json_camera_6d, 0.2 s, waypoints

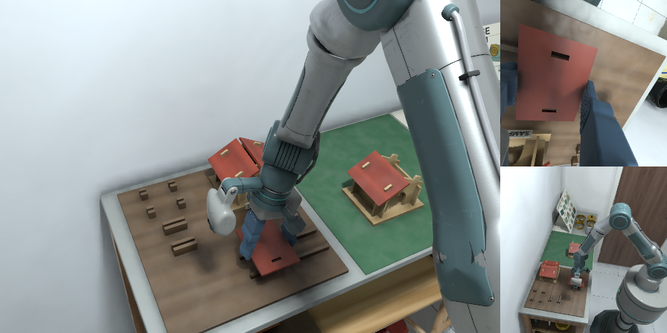R -3 162 884, -27 78 56, -86 7 -51, 82. Base. Camera 778, 5 -74 -67
{"arm": {"position": [-0.003, 0.162, 0.884], "rotation": [0.436, 0.620, -0.653, -0.858, 0.068, -0.509], "gripper": 0.082}, "base": [0.000, 0.000, 0.000]}

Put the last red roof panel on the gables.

{"arm": {"position": [0.062, 0.089, 0.871], "rotation": [0.438, 0.616, -0.655, -0.829, -0.005, -0.559], "gripper": 0.073}, "base": [0.000, 0.001, 0.000]}
